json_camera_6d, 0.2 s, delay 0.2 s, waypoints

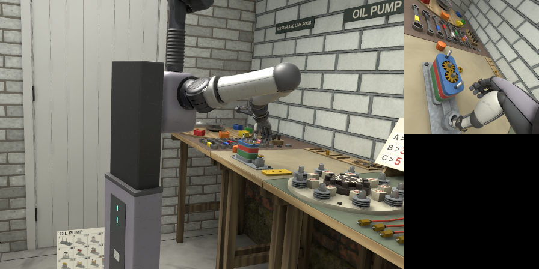R 240 28 1456, -13 97 21, 60 -9 80, 63, tips 13 1 105, 18 77 105, 3 77 105, -11 77 102. Base. Camera 1203, 6 -99 -16
{"arm": {"position": [0.240, 0.028, 1.456], "rotation": [-0.789, -0.232, 0.569, 0.600, -0.088, 0.795], "gripper": 0.063, "thumb": [0.013, 0.001, 0.105], "index": [0.018, 0.077, 0.105], "middle": [0.003, 0.077, 0.105], "ring": [-0.011, 0.077, 0.102]}, "base": [0.000, 0.000, 0.000]}

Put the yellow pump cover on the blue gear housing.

{"arm": {"position": [0.261, 0.052, 1.411], "rotation": [-0.951, -0.194, 0.239, 0.267, -0.135, 0.954], "gripper": 0.065, "thumb": [0.013, 0.002, 0.105], "index": [0.018, 0.078, 0.105], "middle": [0.003, 0.078, 0.105], "ring": [-0.011, 0.077, 0.102]}, "base": [0.000, 0.000, 0.000]}
